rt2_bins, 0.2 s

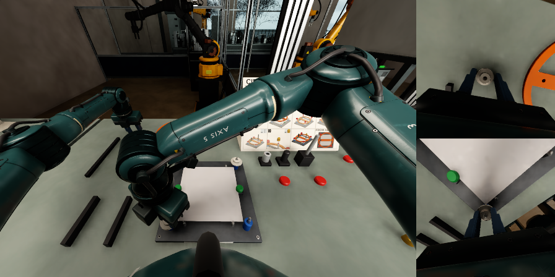R 260 97 910, 0 1 -100, -50 -86 -1, 23. L 673 356 866, 21 0 -98, 0 -100 0, 41. Base. Head 0 38. Camera 116 0 1264, 79 0 -62, 0 -100 0

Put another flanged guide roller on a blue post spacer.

0 128 128 128 128 128 128 253 128 128 128 128 128 128 160 128 128 128 128 128
